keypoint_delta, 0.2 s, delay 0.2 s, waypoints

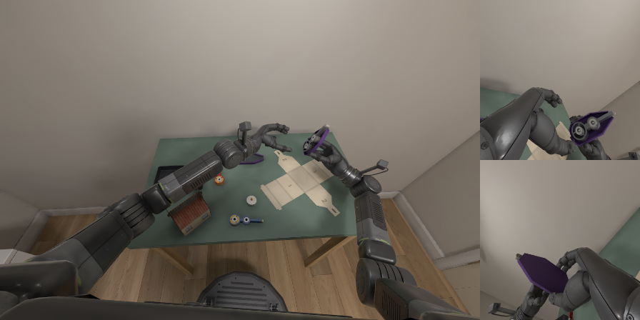R 249 475 446, -95 -31 7, 7 2 100, 47, tips 13 15 124, 23 77 125, 4 77 125, -10 42 56, -22 42 51. L 160 452 465, 97 24 -4, -4 -1 -100, 78, tips 15 0 124, 24 -93 125, 6 -94 125, -10 -41 65, -21 -39 59. Base. Head 3 50. Camera 1453, 0 77 64, 100 0 0

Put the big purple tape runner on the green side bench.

R500499501500502513498501484t506550479i497471492m501472490r500499501l501500501 L541517486505435500508433491t500500500i500499500m500500499r500500499l501500500 B500500500 E499500
